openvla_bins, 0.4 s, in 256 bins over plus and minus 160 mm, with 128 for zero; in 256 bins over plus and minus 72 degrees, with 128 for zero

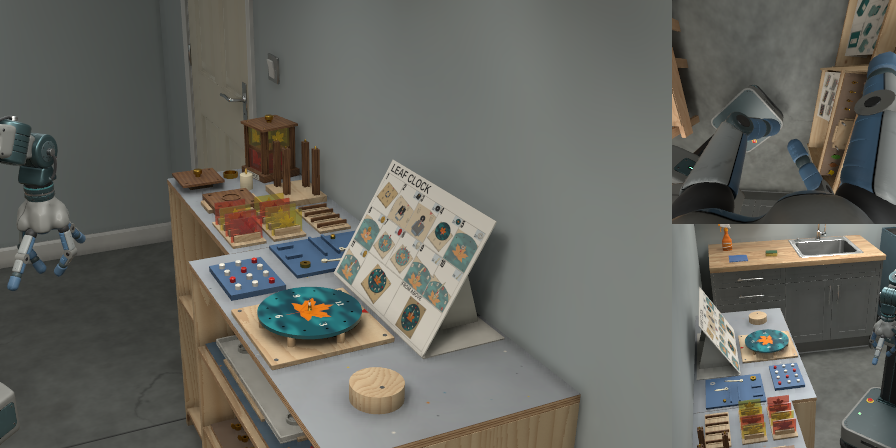R -609 92 1854, 0 92 38, 96 11 -26, 22, tips 0 -20 157, 124 0 138, 0 20 157, -124 0 138. Base. Camera 871, 0 -93 -38

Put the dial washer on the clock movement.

128 128 128 128 128 128 35 128 128 128 128 128 128 128 128 128 128 128 128 203 130 133
